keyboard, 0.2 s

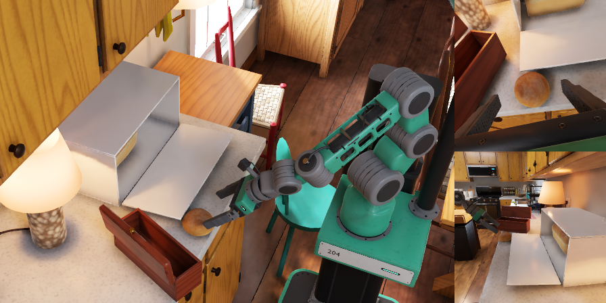R 31 1328 1255, -68 71 21, 29 -1 96, 110. Camera 2331, 3 66 75, 100 -5 0

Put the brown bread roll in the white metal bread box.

> a5 f10 w1
